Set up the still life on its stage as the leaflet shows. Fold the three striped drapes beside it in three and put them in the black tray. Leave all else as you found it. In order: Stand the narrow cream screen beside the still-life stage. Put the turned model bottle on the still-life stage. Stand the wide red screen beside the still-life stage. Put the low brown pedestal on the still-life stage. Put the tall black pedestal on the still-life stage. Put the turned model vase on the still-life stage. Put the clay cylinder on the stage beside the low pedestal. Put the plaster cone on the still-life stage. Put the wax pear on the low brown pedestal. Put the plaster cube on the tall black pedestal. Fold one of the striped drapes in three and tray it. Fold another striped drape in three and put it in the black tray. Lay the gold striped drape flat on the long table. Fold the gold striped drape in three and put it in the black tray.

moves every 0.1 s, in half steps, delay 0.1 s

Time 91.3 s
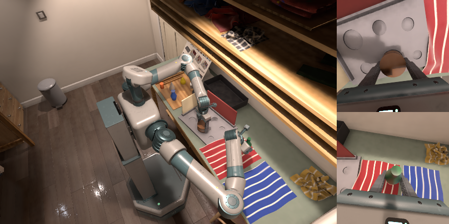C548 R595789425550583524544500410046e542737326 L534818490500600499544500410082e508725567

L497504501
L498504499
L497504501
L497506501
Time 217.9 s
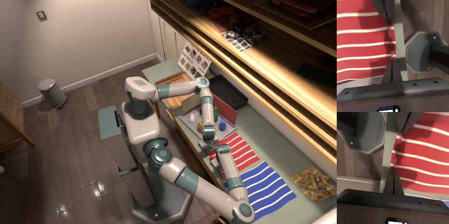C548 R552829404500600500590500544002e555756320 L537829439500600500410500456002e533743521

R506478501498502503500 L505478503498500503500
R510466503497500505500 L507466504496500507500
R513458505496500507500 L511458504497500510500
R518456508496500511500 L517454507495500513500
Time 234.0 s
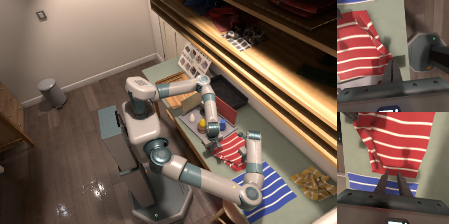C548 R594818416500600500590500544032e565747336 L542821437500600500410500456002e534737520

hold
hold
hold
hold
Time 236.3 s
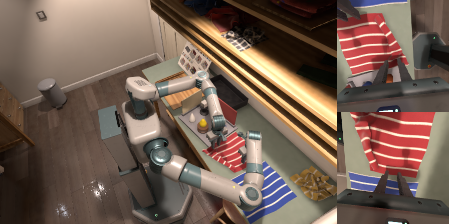C548 R594817415500600500590500544032e565747336 L551811443499600500410499456033e533730525

L566500551e492500523
L562508553e491500525
L554518555
L547526554
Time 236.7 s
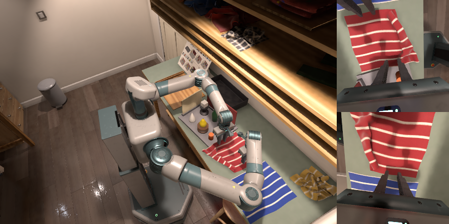C548 R594817415500600500590500544032e565747336 L562811450499600500410499456033e531730528

L539528549
L531526543
L523518533
L514512524
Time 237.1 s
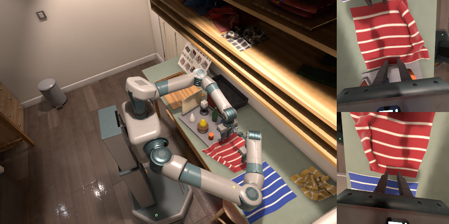C548 R594817415500600500590500544032e565747336 L569815458499600500410499456033e530732532

L508506514
hold
hold
hold
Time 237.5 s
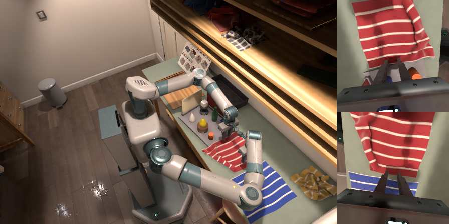C548 R594817415500600500590500544032e565747336 L571817461499600500410500456033e529734533

hold
R497504501 L497504501
R499512502 L499512502
R499524502 L499524502
R499534502 L501534503
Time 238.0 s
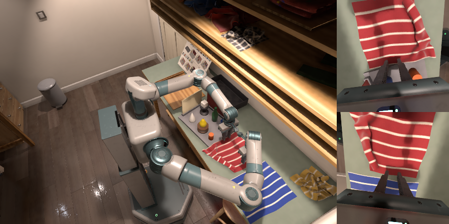C548 R594818415500600500590500544032e565748336 L572819461500600500410500456033e529735533

R499542502 L501542503
R499544502 L501544503
R499536502 L501538503
R499528502 L503528504
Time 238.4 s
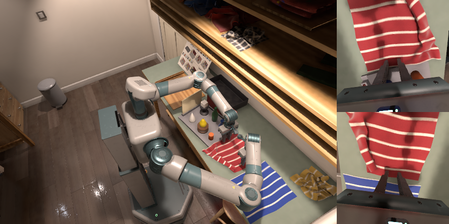C548 R594824416500600499590500544032e565751336 L572825461499600500410500456033e529738533

L501516503
R500506500
hold
hold
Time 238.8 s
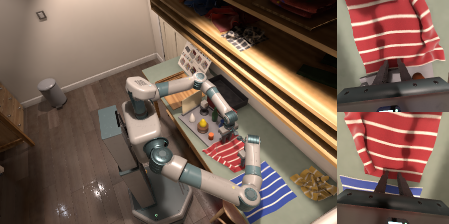C548 R594827416500600499590500544032e564752337 L572828462500600500410500456033e529741532

R497498501
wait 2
R497502501 L497502501
R497506501 L497504501
R497508501 L497508501
R497510501 L497508501
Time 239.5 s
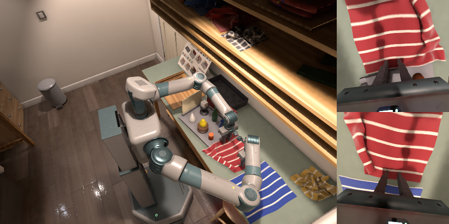C548 R594828415500600500590500544032e564753337 L572828462500600500410500456033e529741532

R497510501 L497508501
R497512501 L499508502
R497514501 L499508502501500498497
L499510502500500500508
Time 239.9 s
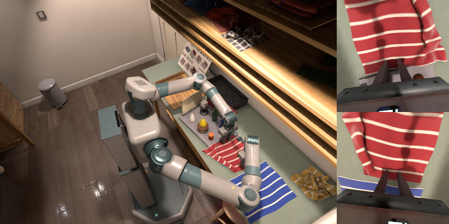C548 R594829415500600500590500544032e564753337 L572829462500600500410500456033e529742532

R497512501
R497510501
R497508501 L499508502
R497508501500500500494 L499506502500498500496
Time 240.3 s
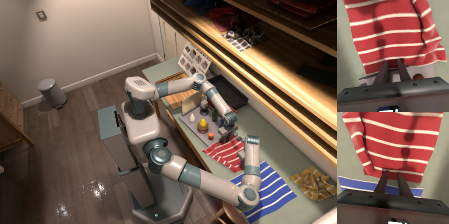C548 R594829415500600499590500544032e564754337 L572829462500600500410500456031e529742532

hold
hold
R497506501
R497506501500500500496 L497504501500500500495
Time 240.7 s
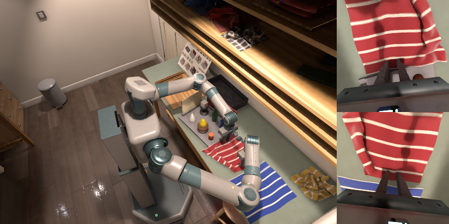C548 R594829416500600499590500544026e564754337 L572829462500600500410500456027e529742532

hold
R497506501500500500495 L499504502500500500495
hold
R496506500500500500496 L499506502500500500496
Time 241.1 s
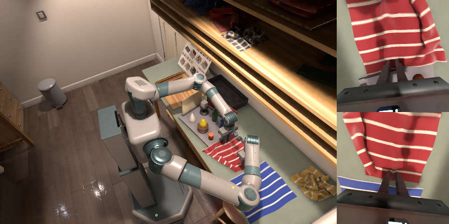C548 R594829416500600499590500544018e564754337 L572829462500600500410500456018e529742532

hold
R496508500500500500495 L497506501500500500495
hold
R498508499500500500497 L499504502500500500497
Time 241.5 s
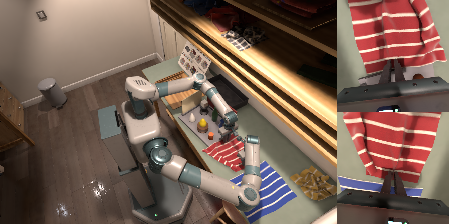C548 R594829416501600499590500544010e564754337 L572829461500600500410500456011e529742532

hold
R498506499500500500497 L499506502500500500497
hold
R498508499499500502505 L497506501500500500507
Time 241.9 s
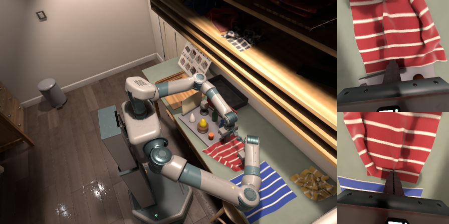C548 R594829416501600500590500544002e564754337 L573829461500600500410500456000e529742532

hold
L497506501500500500495
R497508501500500500495
hold
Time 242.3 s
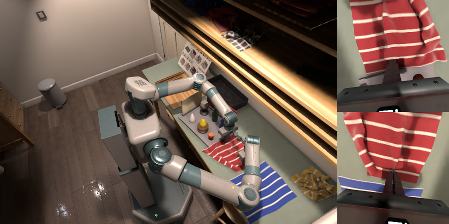C548 R594829416500600499590500544003e564754337 L572829461500600500410500456000e529742532

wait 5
R497506498
hold
hold
L499502502
hold
hold
L499498502498500499514
L499496502498500499507
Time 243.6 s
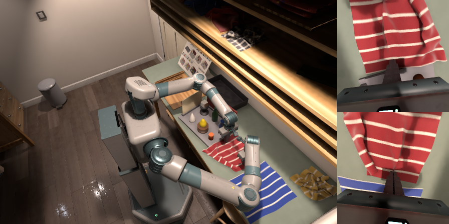C548 R594829416500600500590500544002e564754337 L573829461500600500410500456000e529742532

L499494502
L497492501
L497490501500500500540
L498492499500500500540
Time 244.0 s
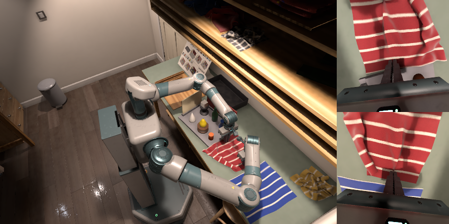C548 R594829416500600500590500544002e564754337 L573829462500600500410500456004e529742532

L498494499500500500530
L498498499
L500502500
hold
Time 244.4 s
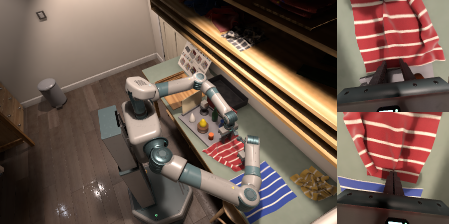C548 R594829416500600500590500544002e564754337 L573828461500600500410500456046e529741532

L499504502
hold
hold
hold
